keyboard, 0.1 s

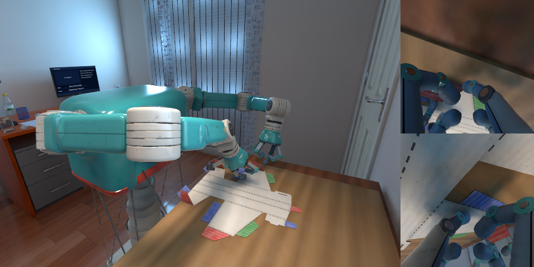R 146 393 643, 43 85 29, 48 -49 73, 10, tips 0 -4 125, 19 0 91, 0 19 91, -19 0 91. L 239 384 711, -22 95 -21, 81 30 50, 6, tips 0 0 123, 19 0 91, 0 -19 91, -19 0 91. Base. Camera 1220, -1 34 94, 100 3 0

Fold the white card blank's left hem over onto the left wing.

R> a1 x4 L> d5 f2 s6 i1 e4 l2
